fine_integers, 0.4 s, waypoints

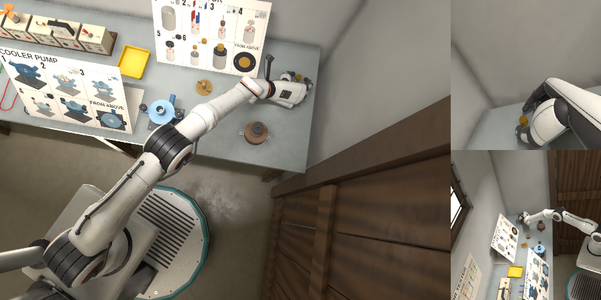R 966 -232 22, 76 4 -65, 5 -100 0, 20, tips 21 37 177, 24 96 178, 7 62 106, -14 57 94, -30 55 85. Camera 349 -258 1114, 18 11 -98, 53 -85 1
96585,-23202,2173,-28349,-763,-13082,2019,2096,3715,17692,2433,9567,17843,660,6160,10572,-1411,5696,9423,-3005,5528,8484

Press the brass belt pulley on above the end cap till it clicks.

96626,-23180,2023,-28354,-772,-13096,1990,2081,3722,17691,2533,9567,17843,642,6159,10571,-1496,5701,9388,-2995,5546,8408
